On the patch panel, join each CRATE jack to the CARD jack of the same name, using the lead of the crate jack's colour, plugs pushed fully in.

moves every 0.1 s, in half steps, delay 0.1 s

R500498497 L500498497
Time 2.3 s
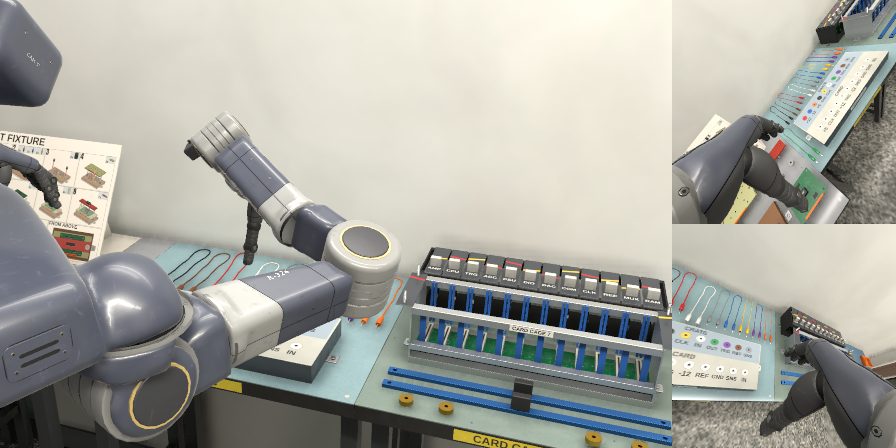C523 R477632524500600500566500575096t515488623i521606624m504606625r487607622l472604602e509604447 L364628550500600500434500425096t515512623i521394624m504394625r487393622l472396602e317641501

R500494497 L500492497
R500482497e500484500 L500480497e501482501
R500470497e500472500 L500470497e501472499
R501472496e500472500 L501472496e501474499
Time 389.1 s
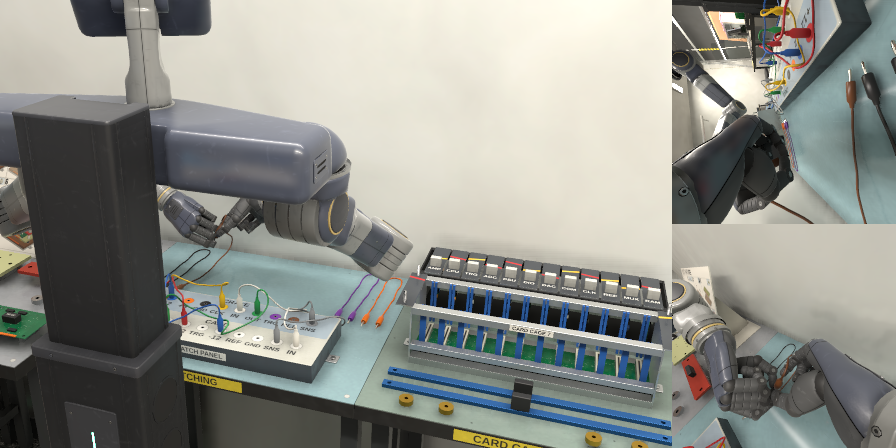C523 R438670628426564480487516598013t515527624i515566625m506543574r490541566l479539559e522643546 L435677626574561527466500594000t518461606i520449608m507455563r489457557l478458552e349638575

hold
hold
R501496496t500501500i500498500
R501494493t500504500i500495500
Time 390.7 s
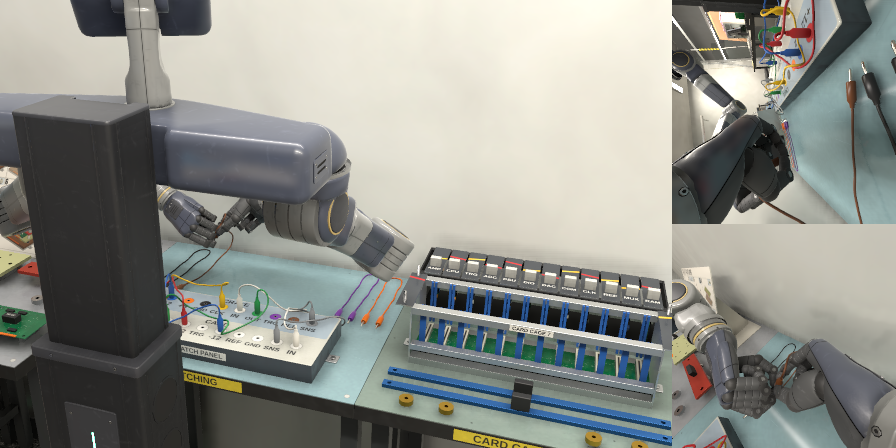C523 R438670627426564480487516598000t515536624i519556625m506543570r490540562l479539556e523643546 L435677626574561527466500594000t518461606i520448608m507455563r489457556l478458551e349638575

Rt502515495i502484494m500500497r500500497l500500498
Rt502512496i502488496m500500497l500500498
R500498497t502510497i502490497m500500497r500501497l500501498
Rt501507498i500492497m500500497l500501498
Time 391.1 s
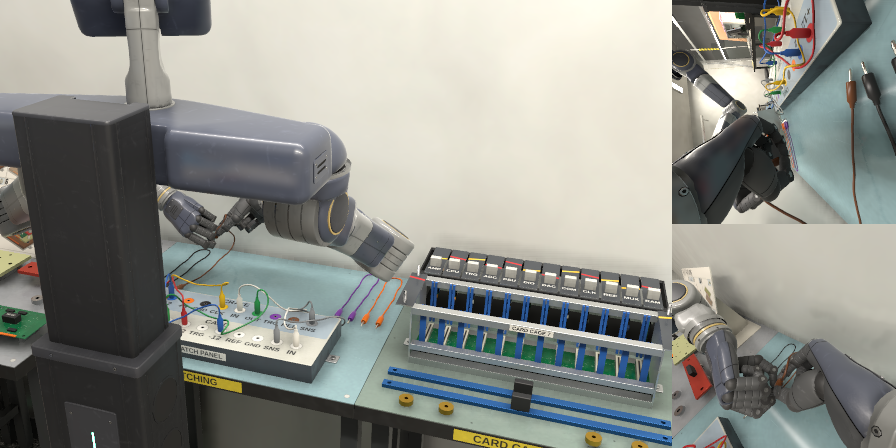C523 R438670627426564480487516598000t514535624i516556626m506544566r490540559l479540554e523643546 L435677626574561527466500594000t518462607i521449608m507455563r490457556l478458551e349638575

Rt501506499i501493498m500501498
Rt501508498i501492497m500501500r500501500 Lt501494497i500507495
Rt502517494i503484493m500500502r500501501l500500501 Lt500498499i500502498
Rt504527489i505474488m500500501 Lt500501500i500499500
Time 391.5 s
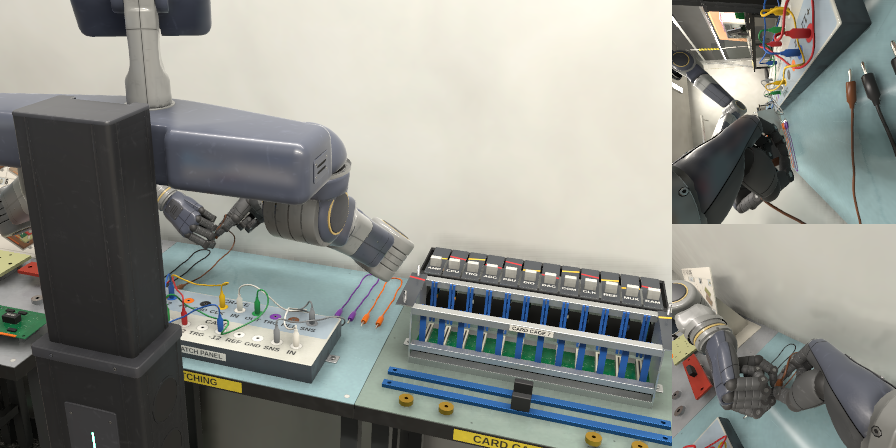C523 R438670627426564480487516598001t514534625i516556626m506544564r490541558l479541552e523643546 L435677626574561527466500594000t518462607i521449608m507455563r490457556l478458551e349638575

Rt504530487i506471486m500500499r499501499l500501500 Lt500503500i500498500
Rl500501499 Lt500504500i500497500
Ri506472485m500501498r500501498l500501498 Lt500505500i500495500
Rt505530487i506472485 Lt500505500i499491500m500501505r500502504l501502504
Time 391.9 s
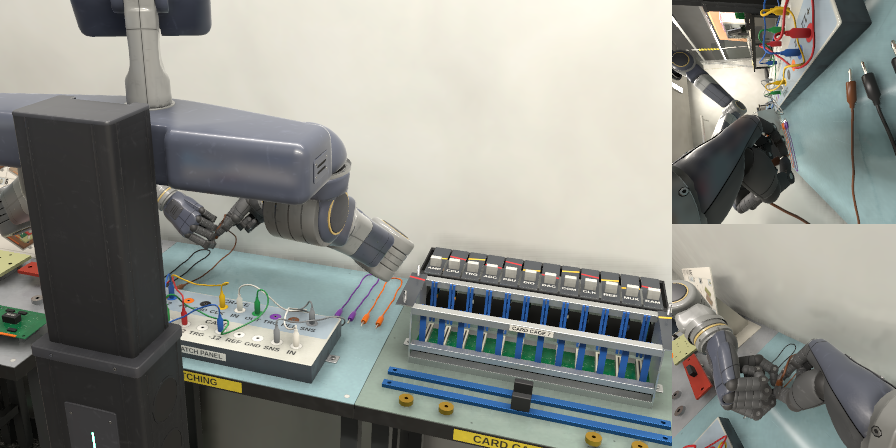C523 R438670627426564480487516598000t514535624i516555625m506544564r490543557l478542552e523643546 L435677626574561527466500594000t518465607i520446608m507455563r490457556l478458551e349638575

Lt500503500m500501506r500501504l500501503
Li498496500m499500506r500502507l501502506
Lm499500506
Lm499501505r500500504l500500503
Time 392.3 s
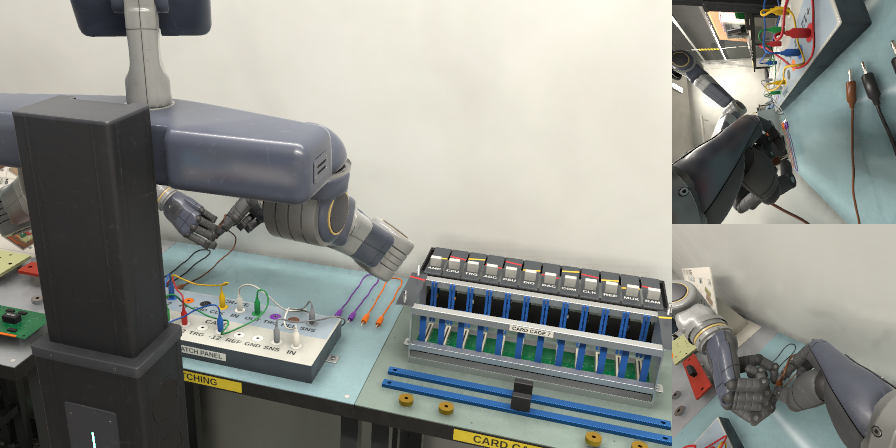C523 R438670627426564480487516598000t514535624i516555625m506545563r490543556l478542551e523643546 L435677626574561527466500594006t518468606i519438608m506456569r490459561l478460555e349638575

Lm500501504r500500502l500500502
L500498497r500500502
L489490494
L477478489l501500501e480486494
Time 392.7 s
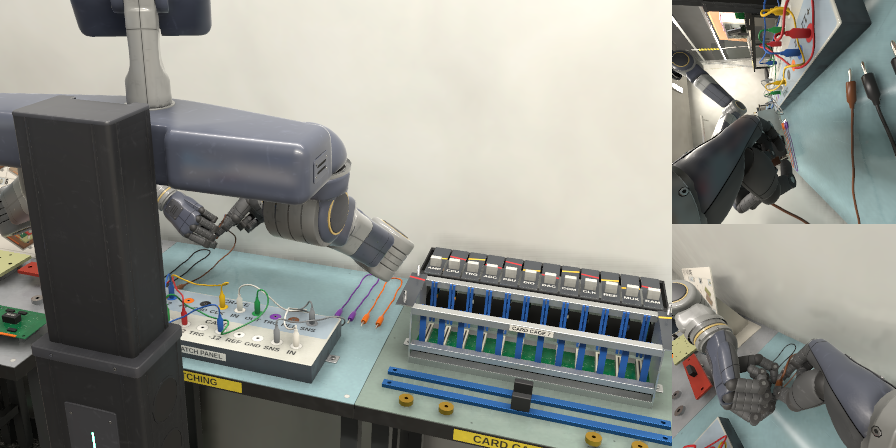C523 R438670627426564480487516598000t514535624i516555625m506545563r490543556l478542551e523643546 L435677626574561527466500594006t518468606i518438608m506457574r490459565l478461558e349638575

L468462484r500500501l501500501
L460452483
L466456486
L477468489
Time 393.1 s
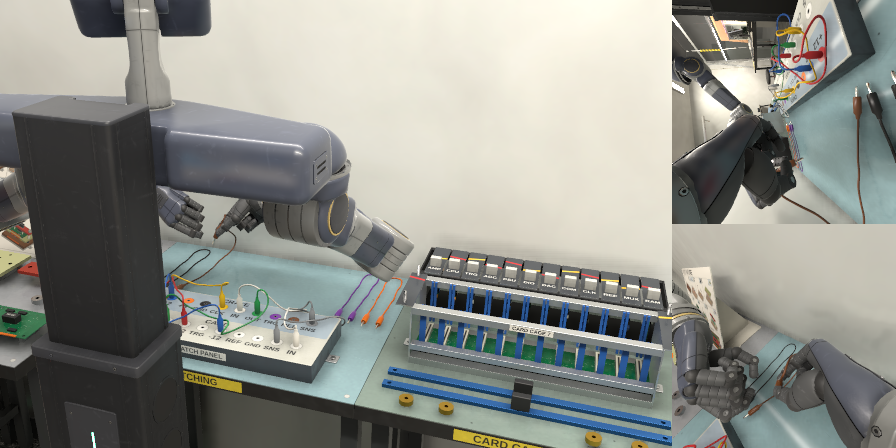C523 R438670627426564480487516598000t514535624i516555625m506545563r490543556l478542551e523644546 L427668623574561527466499594006t518468606i518438608m506457574r490459566l479461559e343635572

L490482493
hold
hold
hold
hold
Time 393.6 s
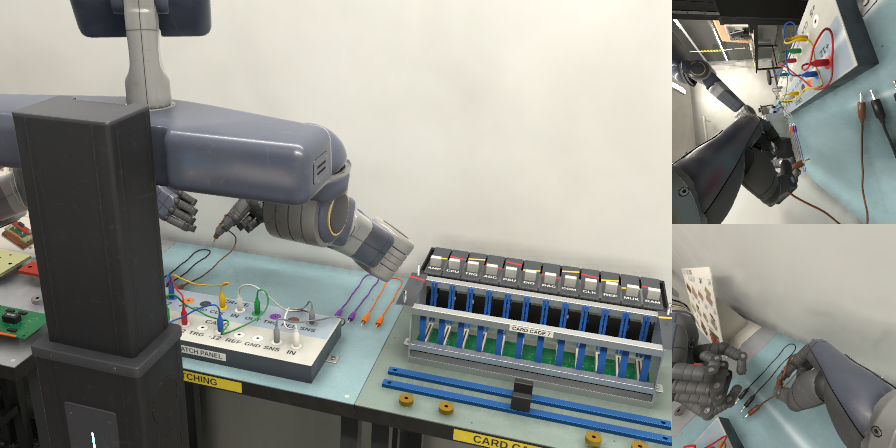C523 R438670627426564480487516598000t514535624i516555625m506545563r490543556l478542551e523644546 L425665622574561527466500594006t518468606i518438608m506457574r490459566l479461559e341634570

L501500496497496506500
L500504494494492511500
L497508494493486516500e492484500
L496510493490482518500e489480500
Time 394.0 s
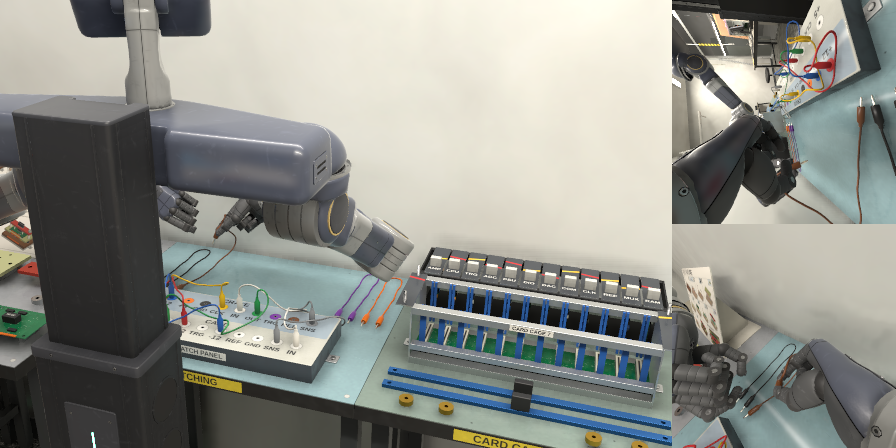C523 R438670627426564480487516598000t514535624i516555625m506545563r490543556l478542551e523644546 L425666622570566528462500593006t518468606i518438608m506457574r490459566l479461559e341633570

L496512493487478521500
L497512492487478524500
L497514492487478524500
L496514493486478523500
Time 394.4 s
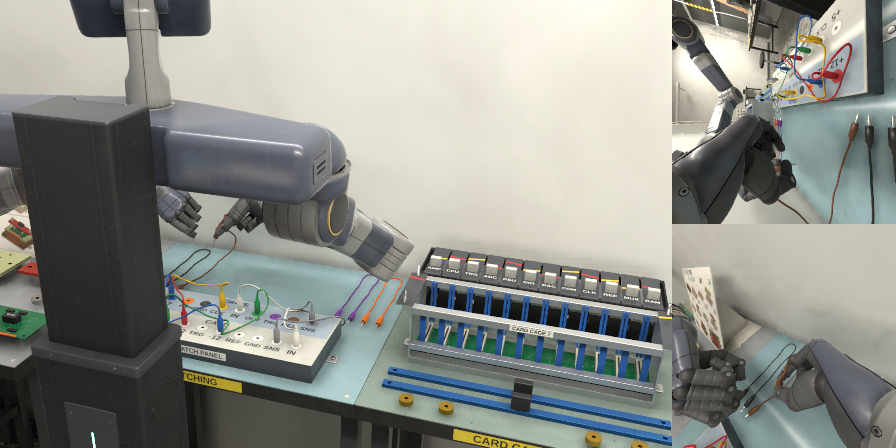C523 R438670627426564480487516598000t514535624i516555625m506545563r490543556l478542551e523644546 L423670621553579531448501585006t518468606i518438608m506457574r490459566l479461559e338629570

L496516493484478521500
L497518492483478520500
L497518492483476520500e501476513
L497518492483476520500
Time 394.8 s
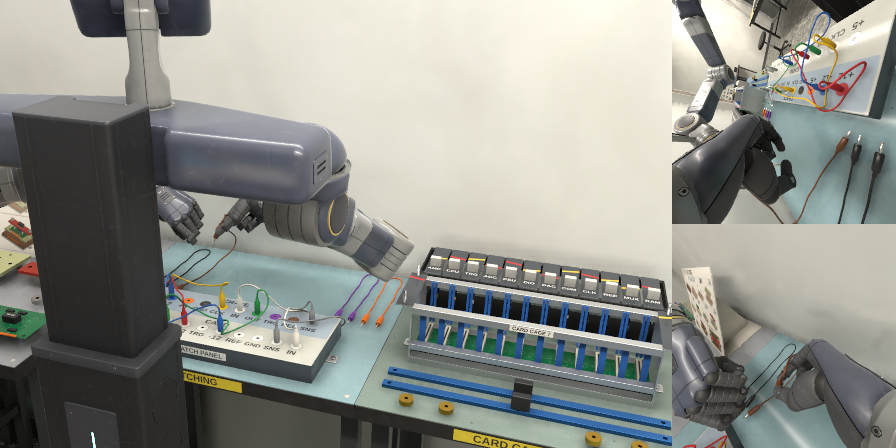C523 R438670627426564480487516598000t514535624i516555625m506545563r490543556l478542551e523644546 L421675620534590528434502575006t518468606i518438608m506457574r490459566l479461559e338625571

L494520491482476518500
L494522491482476515500
L496524493482476515500
L494526491483474514500
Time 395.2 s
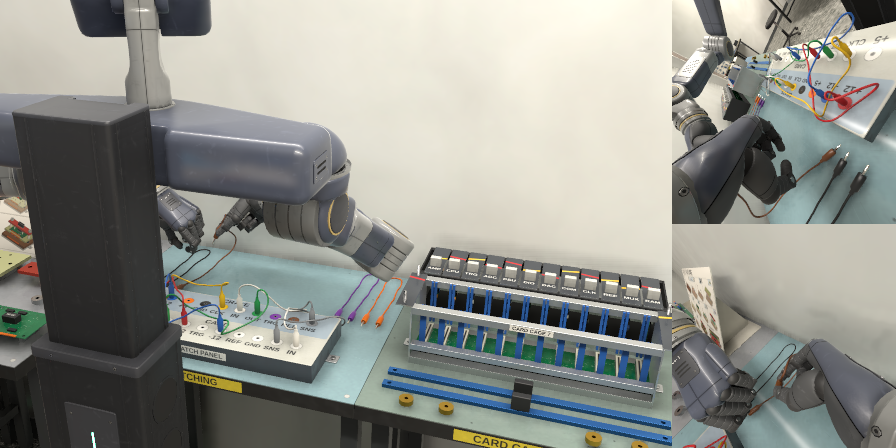C523 R438670627426564480487516598000t514535624i516555625m506545563r490543556l478542551e523643546 L419680618517597520421502561006t518468606i518438608m506457574r490459566l479461559e338621573

L493528493482472513500
L494528491483472511500e506500506
L494530491484474510500e506500506
L494528491484476507500e504502504
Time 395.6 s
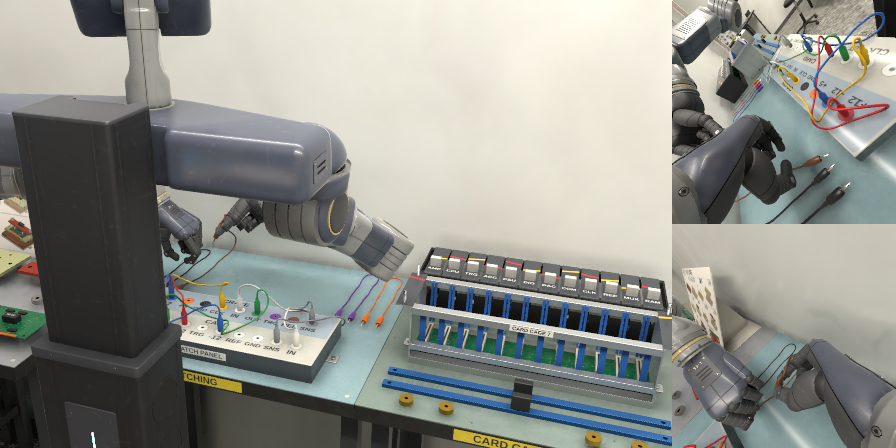C523 R438670627426564480487516598000t514535624i516555625m506545563r490543556l478542551e523643546 L417686616504600508410500543006t518468606i518438608m506457574r490459566l479461559e339621574

L496522493486482506500
L497512494491488506500
L499506496497494503500
hold
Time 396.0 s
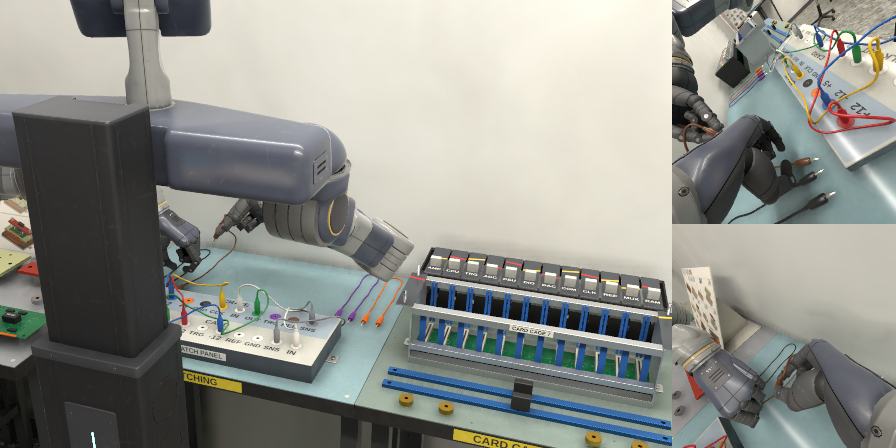C523 R438670627426564480487516598000t514535624i516555625m506545563r490543556l478542551e523644546 L416691615500600500405500532006t518468606i518438608m506457574r490459566l479461559e339621575

hold
hold
hold
L503500500500504500500
L506506503500512500500
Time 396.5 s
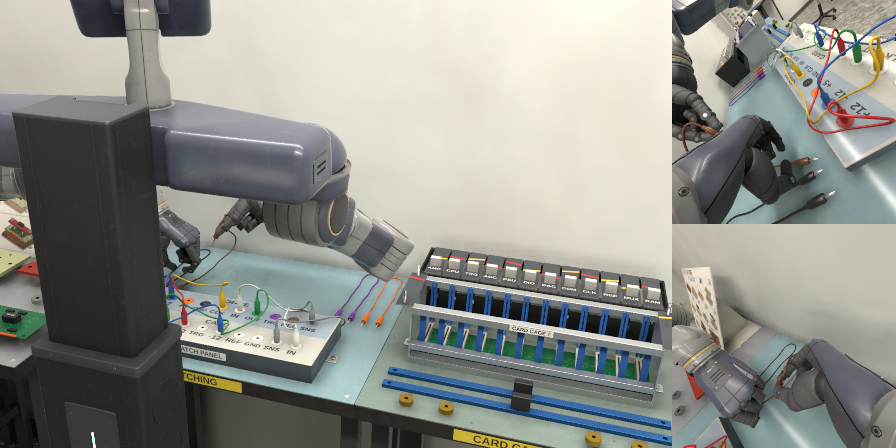C523 R438670627426564480487516598000t514535624i516555625m506545563r490543556l478542551e523644546 L416691615500600500405500532006t518468606i518438608m506457574r490459566l479461559e339622575

L507512507500520500500
L507516510501524499500
L508520511501526499500
L508522509500526500500
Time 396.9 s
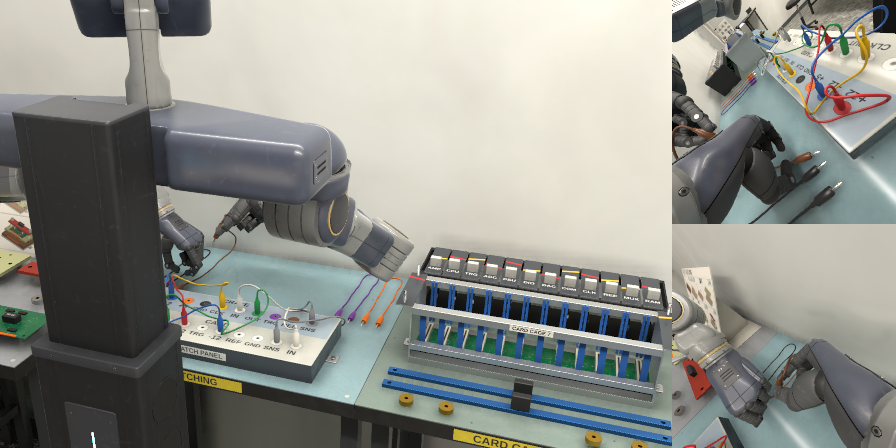C523 R438670627426564480487516598000t514535624i516555625m506545563r490543556l478542551e523644546 L417694617501600500411501546006t518468606i518438608m506457574r490459566l479461559e344624578

L506528506500518500500
L503532503501508501500e523510511
L501526499e514504509
L500514497e507508501
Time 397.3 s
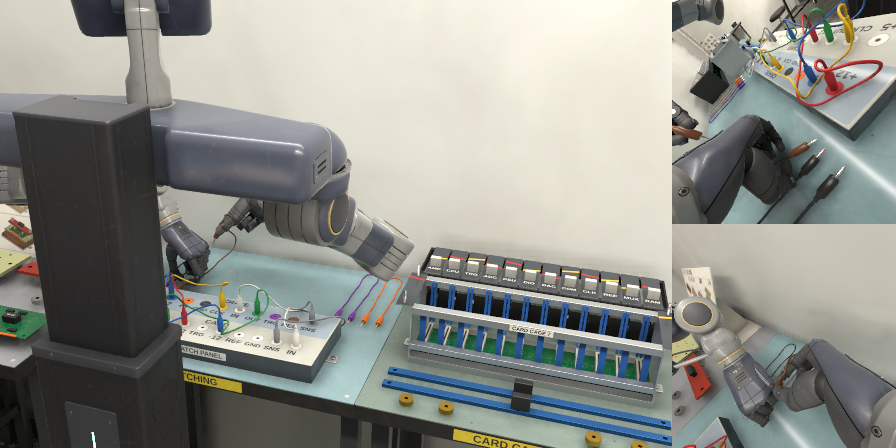C523 R438670627426564480487516598000t514535624i516555625m506545563r490543556l478542551e523643546 L418701619500600500417500556006t518468606i518438608m506457574r490459566l479461559e350627582

L500506497e504506501
hold
hold
hold
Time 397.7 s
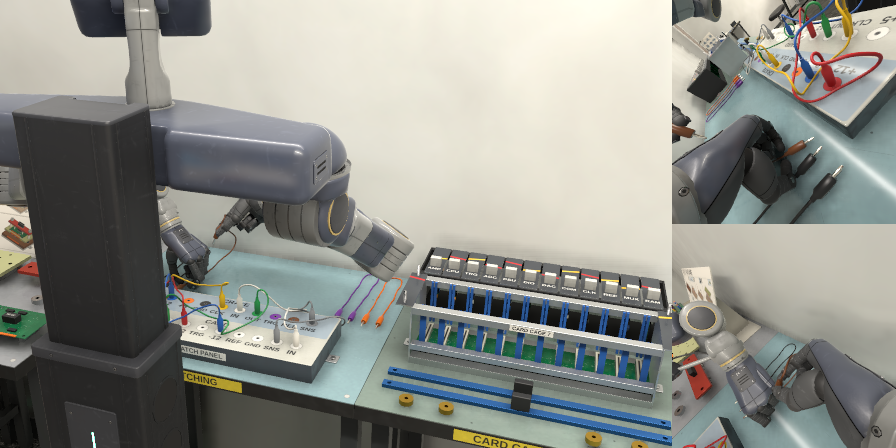C523 R438670627426564480487516598000t514535624i516555625m506545563r490543556l478542551e523644546 L418702619500600500417500555006t518468606i518438608m506457574r490459566l479461559e350627582

hold
hold
Lt499495500i500505500
hold
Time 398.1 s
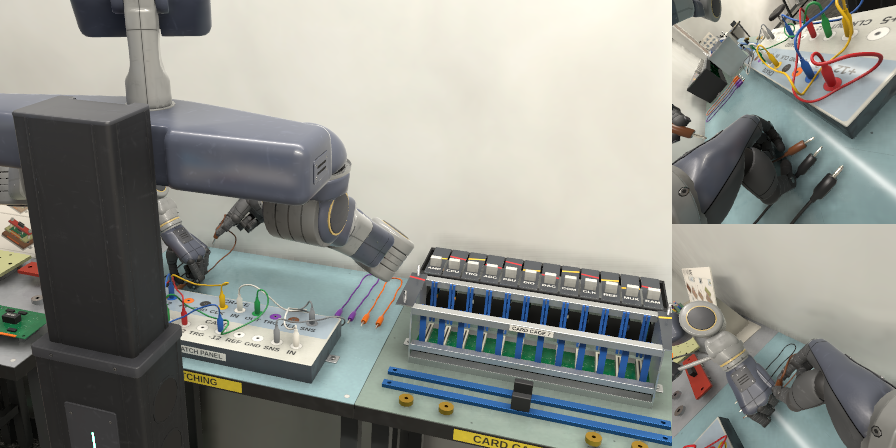C523 R438670627426564480487516598000t514535624i516555625m506545563r490543556l478542551e523644546 L418702619500600500417500555005t518468606i518438608m506457574r490459566l479461559e350627582

Li500505500
Lt500498500i500506500
Li501505500
Lt501503500i501506499
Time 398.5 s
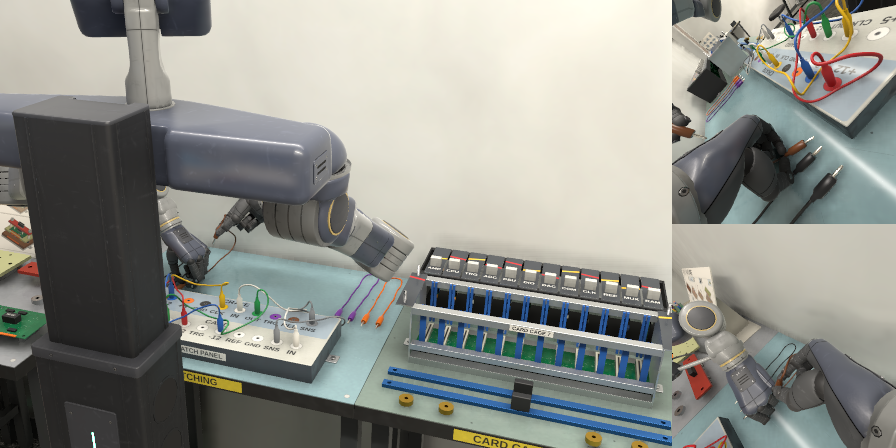C523 R438670627426564480487516598000t514535624i516555625m506545563r490543556l478542551e523644546 L418702619500600500417500555000t517463607i519445609m506457574r490459566l479461559e350627582

Lt500504500i501506499
Lt500499499i500502499
Lt500496498i500502498m500500497r500500497l500500498
L500500497t500494498i500502498
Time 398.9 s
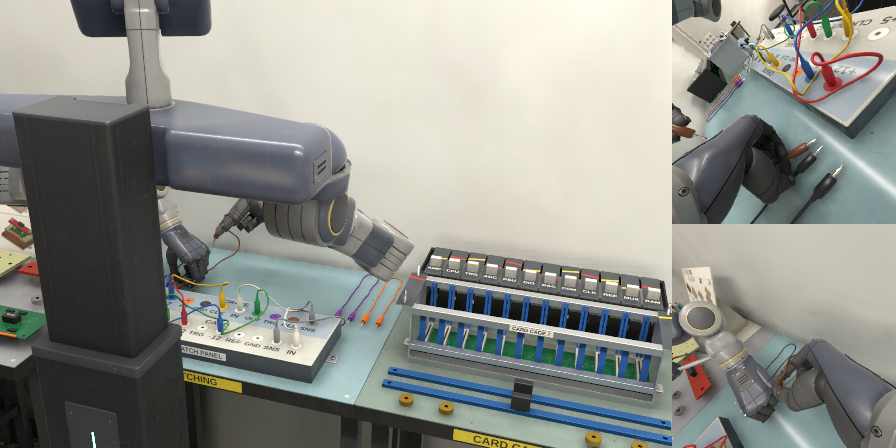C523 R438670627426564480487516598000t514535624i516555625m506545563r490543556l478542551e523644546 L418702619500600500417500555000t517465606i519450608m506457574r490459566l479461559e350627582

Lt500497499i500501499m500500497r500500497l501500497
Lm500500497r500500497
Lt500497499i500502499m500500497l500499498
L503500497r500499498
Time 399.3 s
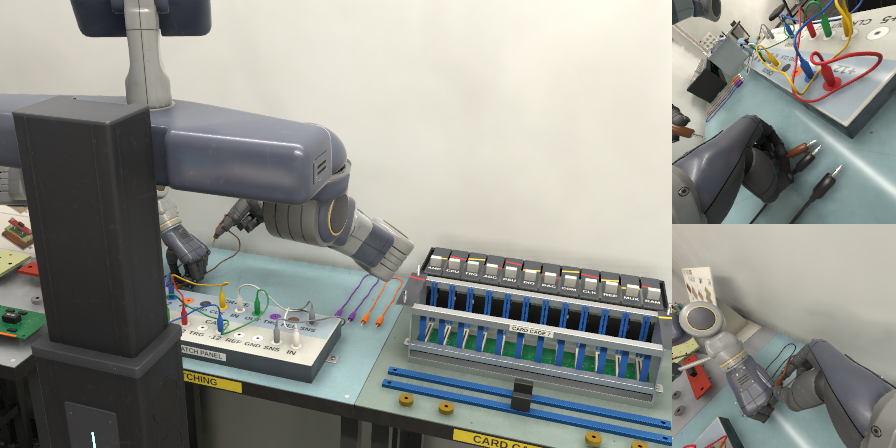C523 R438670627426564480487516598000t514535624i516555625m506545563r490543556l478542551e523644546 L418703619500600500417500555000t517463606i519449607m506456570r490459562l479461556e350627582

Ll500499499
hold
hold
hold
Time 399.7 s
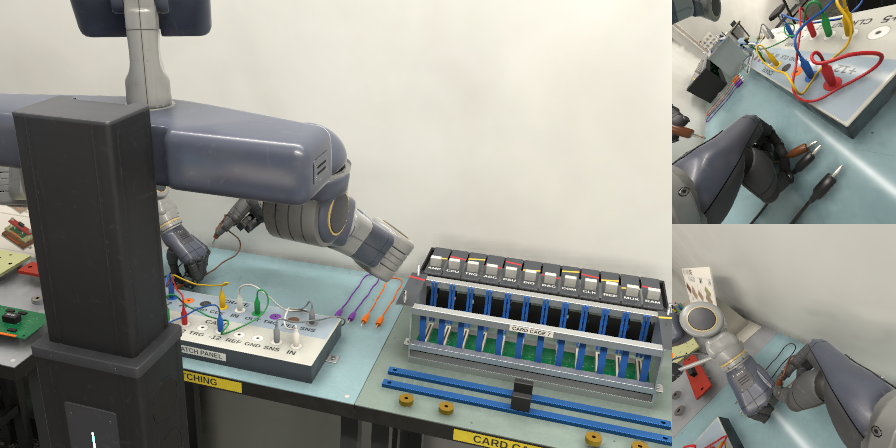C523 R438670627426564480487516598000t514535624i516555625m506545563r490543556l478542551e523644546 L418703619500600500417500555000t517463606i519449607m506456568r490459561l478460555e351627582

R504498496 L501498499
R517496492 L506494503r500500499
R533494487 L514490509500502500500m500500499
R541492485e526500483 L524492518l500500499
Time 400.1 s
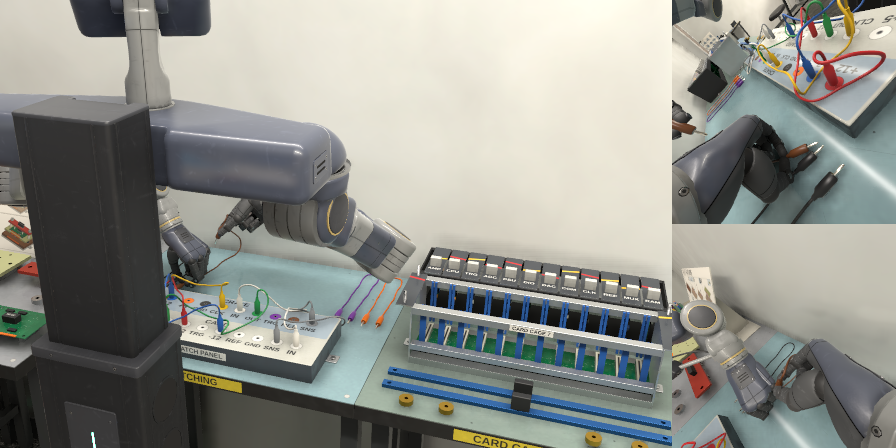C523 R440669626426564480487516598000t514535624i516555625m506545563r490543556l478542551e524644545 L419702619500600500417500556000t517463606i519449608m506456568r490459560l479460555e351627582

R537492486 L530498524i501503499
R523494492 L528502520t501497499
L518504513i501503498m500499499r500499499
L508502506t500496498i500503498
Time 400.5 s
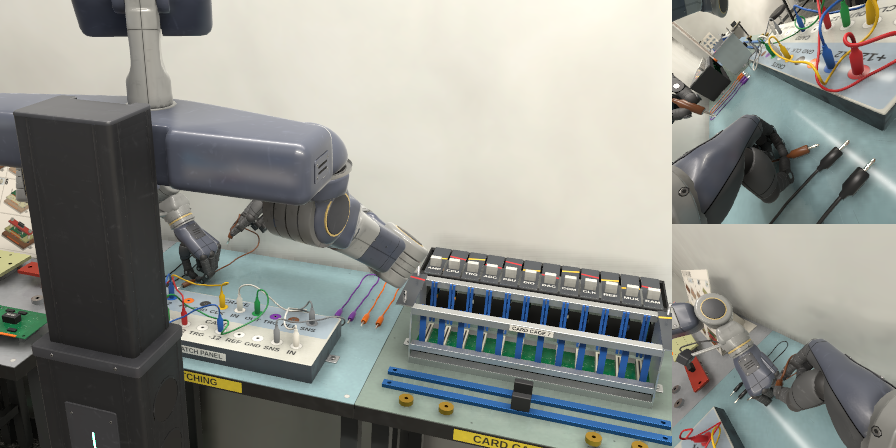C523 R447668625426564480487516598000t514535624i516555625m506545563r490543556l478542551e528644542 L425702624500600500417500556000t518463606i520450608m506456567r490459560l478460554e358627586

Li500504498l501500499
Lm500500499r500500499
hold
Lt501495498m500500499r500500499l500499499
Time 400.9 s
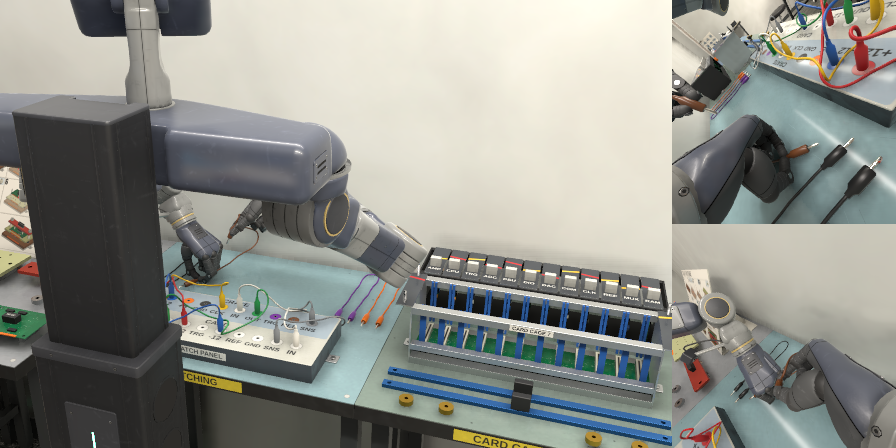C523 R446668624426564480487516598000t514535624i516555625m506545563r490543556l478542551e528644542 L425702625500600500417500556000t517463606i519450608m507456566r490458559l479460553e359628587

Li501504497m500500499
hold
hold
hold
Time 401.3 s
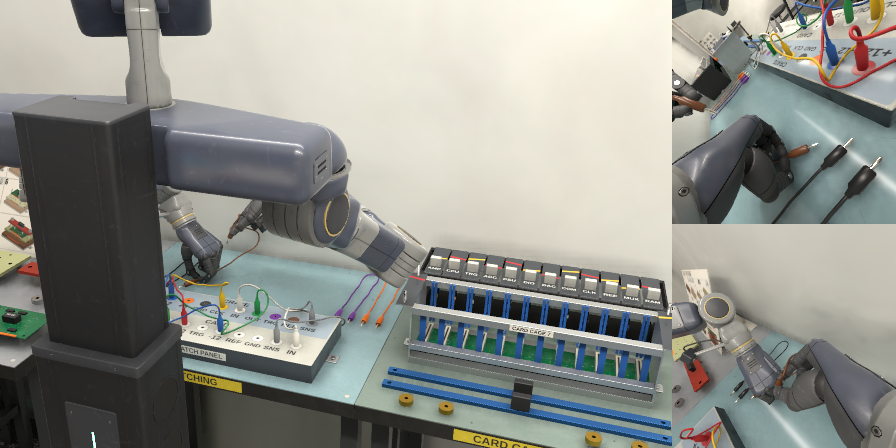C523 R446668624426564480487516598000t514535624i516555625m506545563r490543556l478542551e528644542 L425702625500600500417500556000t517463606i519450608m507456565r490458558l478459552e359628587

Lt500496498i500503498m500500501
Lt500500499i499497499m500500502r500501502l501502502
Lt500504500i499491500m500500505r500501504l500501503
Lt500505501i499489500l500502506
Lt500505501l500501505
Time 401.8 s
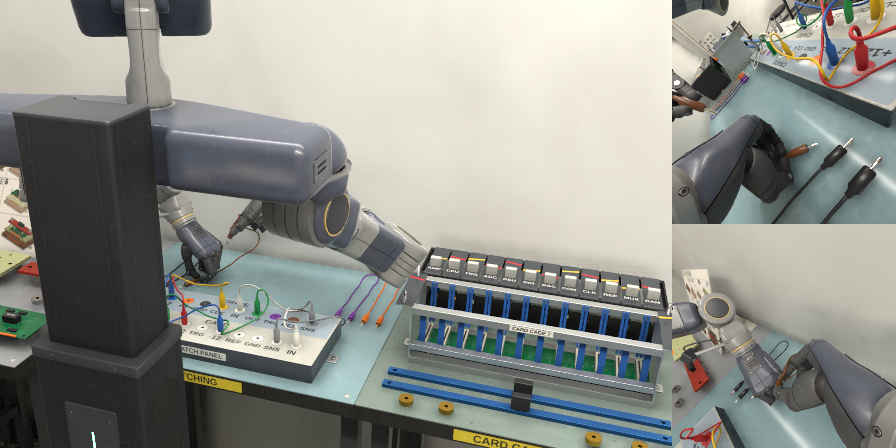C523 R446668624426564480487516598000t514535624i516555625m506545563r490543556l478542551e528644542 L425702625500600500417500556000t517464606i519444607m507456568r490459561l479460555e359628587

Lm500500502r500500502
Lm500501505r500500502
Ll500500501
Lr500500502
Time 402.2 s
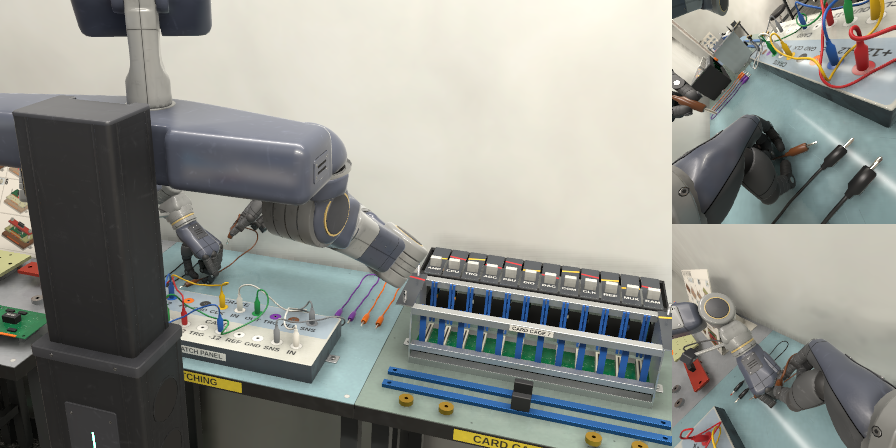C523 R446668624426564480487516598000t514535624i516555625m506545563r490543556l478542551e528644542 L425702625500600500417500556006t517468607i518438608m507456573r490459563l479461559e359628587

hold
L501490499r500500502
L501478499r500501501
L497466494r500501501
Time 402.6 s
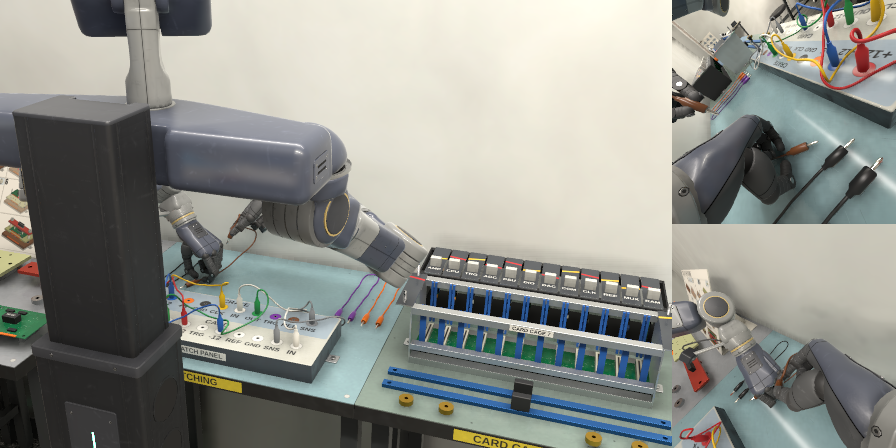C523 R446668624426564480487516598000t514535624i516555625m506545563r490543556l478542551e528644542 L425702625500600500417500556006t517468607i518438608m507457575r490459565l478461560e359627587

L490456487e479474499
L489454483
L489464486
L493478490
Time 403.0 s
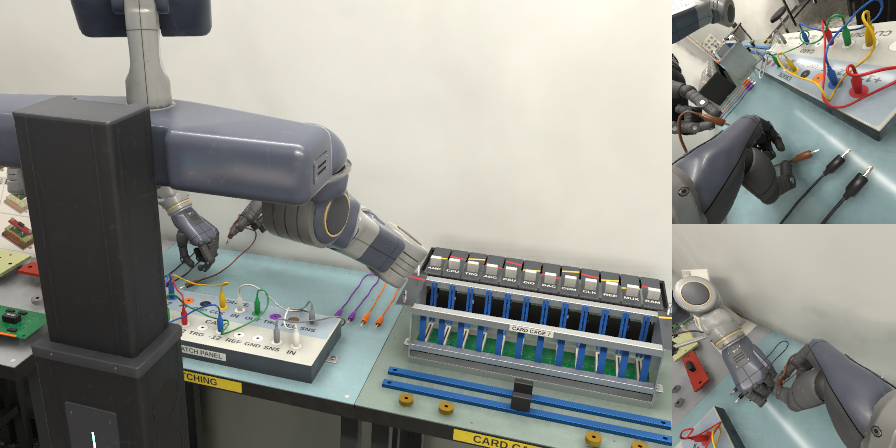C523 R446668624426564480487516598000t514535624i516555625m506545563r490543556l478542551e528644542 L423692623500600500417500556006t517468607i518438608m507457575r490460566l478461560e354623586

hold
hold
hold
hold
hold
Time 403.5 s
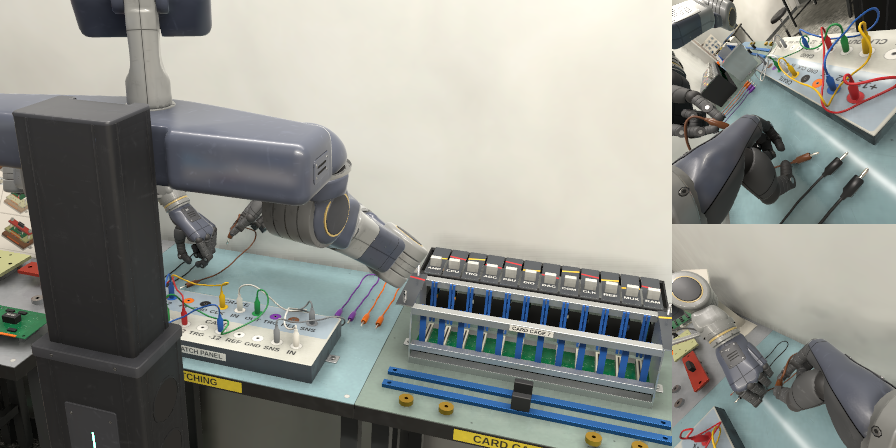C523 R446668625426564480487516598000t514535624i516555625m506545563r490543556l478542551e528644542 L423691622500600500417500556006t517468607i518438608m507457575r490460566l478461560e353622586

L497502492500504500500
L493506487500510500500
L487514482500518500500
L483518474500526500500
L482522473500528500500
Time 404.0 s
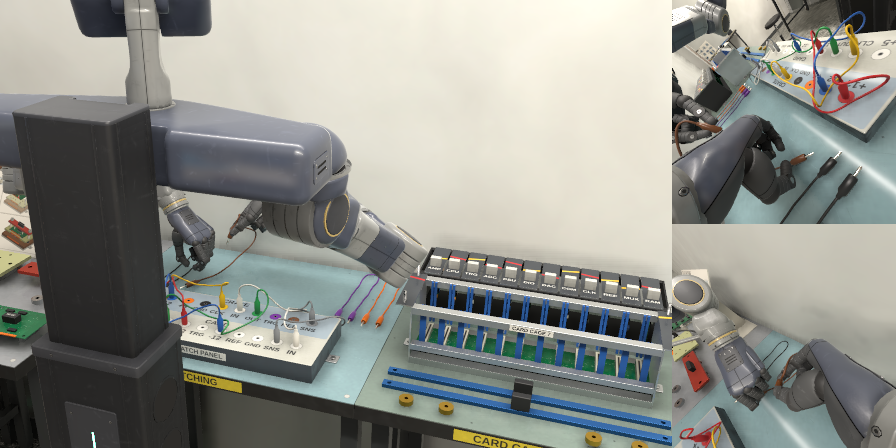C523 R446668624426564480487516598000t514535624i516555625m506545563r490543556l478542551e528644542 L421693620500600500422500562006t517468607i518438608m507457575r490460566l478461560e352623585

L485524476500524500500e507506501
L490530482501516501500e508506503
L496532490e511512503
L499524496500502500500
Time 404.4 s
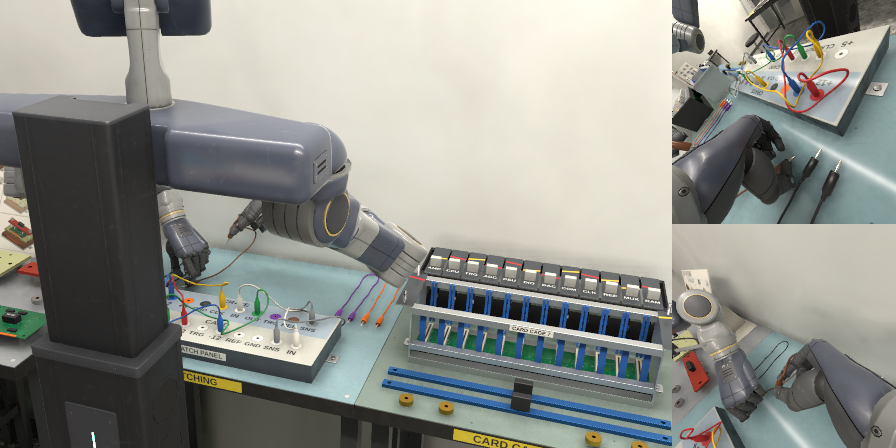C523 R446668624426564480487516598000t514535624i516555625m506545563r490543556l478542551e528644542 L418698615500600500434500575006t517468607i518438608m507457575r490460566l478461560e353624585

L500514500
L501506499
hold
hold
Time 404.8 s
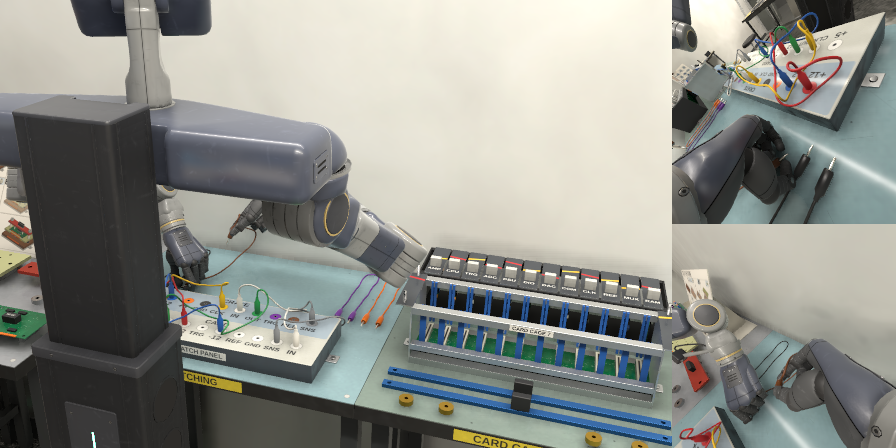C523 R446668624426564480487516598000t514535624i516555625m506545563r490543556l478542551e528644542 L417702615500600500434500575006t517468607i518438608m507457575r490460566l478461560e354626585

hold
Lt501499499
hold
hold
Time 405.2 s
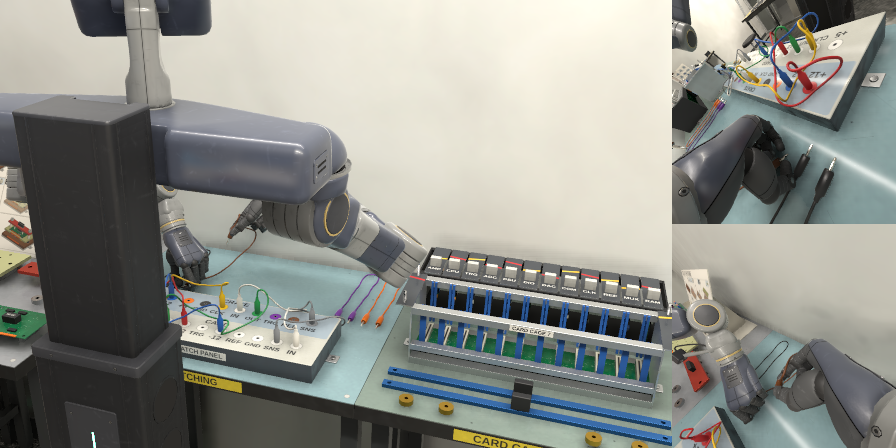C523 R446668624426564480487516598000t514535624i516555625m506545563r490543556l478542551e528644542 L417702615500600500434500575006t517468607i518438608m507457575r490460566l478461560e354626585

Lt500499500
hold
hold
Lt500496500i500505500
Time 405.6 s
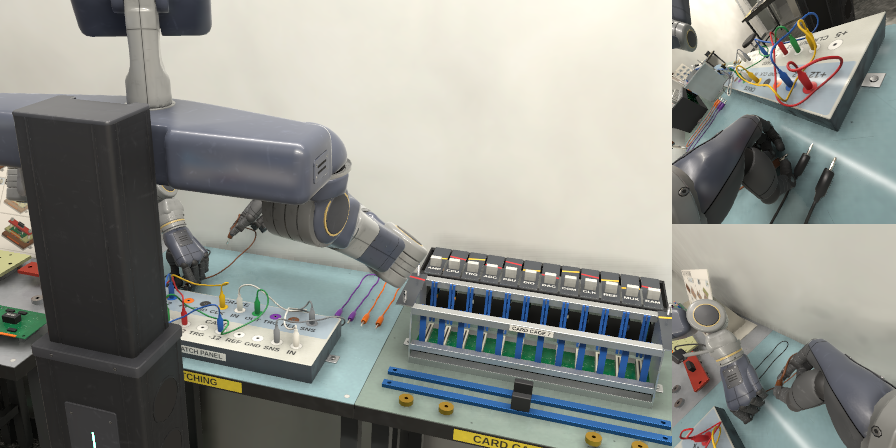C523 R446668624426564480487516598000t514535624i516555625m506545563r490543556l478542551e528644542 L417702615500600500434500575005t518467606i518438608m507457575r490460566l478461560e354626585

hold
Li500505500
Lt500498500i501505500
Li501505500
